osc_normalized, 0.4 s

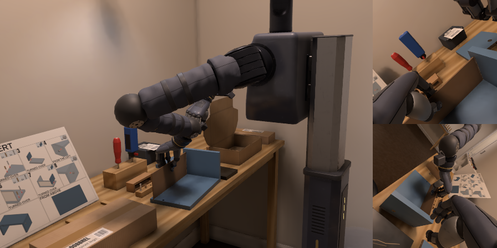R 425 -67 187, 18 2 -98, -6 100 1, 23, tips 15 28 125, 21 66 125, 4 66 126, -12 66 122, -28 69 109. L 434 115 89, 12 -6 -99, -99 8 -13, 0, tips 16 -39 123, 22 -51 126, 6 -49 124, -12 -46 121, -28 -49 109. Base. Camera -384 1145 569, 56 -79 -23, -82 -57 -4

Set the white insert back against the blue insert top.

[0.000, 0.000, 0.000, 0.000, 0.000, 0.000, 0.52, 0.000, 0.000, 0.000, 0.000, 0.000, 0.000, 0.000, 0.000, 0.000, 0.000, 0.000, 0.000, 0.000, 0.000, 0.000, -0.002, -0.016, -0.003, 0.004, -0.021, 0.004, 1.00, 0.000, 0.000, 0.000, 0.000, 0.000, 0.000, 0.000, 0.000, 0.000, 0.000, 0.000, 0.000, 0.000, 0.000, 0.000, 0.000, 0.000, 0.000]
